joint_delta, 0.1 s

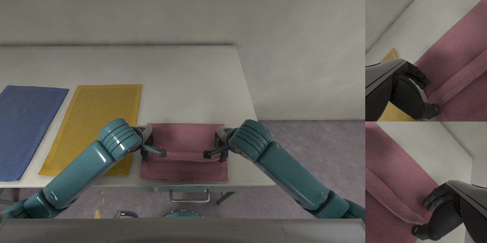R joints 17 25 -43 127 7 -99 50, 354 -126 840, -20 0 -98, 98 0 -20, 46, tips 15 17 125, 21 77 126, 4 77 126. L joints 17 23 -44 126 6 -99 49, 358 116 841, -19 0 -98, -98 0 19, 47, tips 15 -16 124, 21 -78 126, 4 -78 126. Torso joints 333. Base. Head 0 57. Camera 129 0 1375, 54 0 -84, 0 -100 0

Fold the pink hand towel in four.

R502498501498504497499510t500494500i500505500m500505500 L505496504494510494496509t500505500i500495500m500495500 B500500500
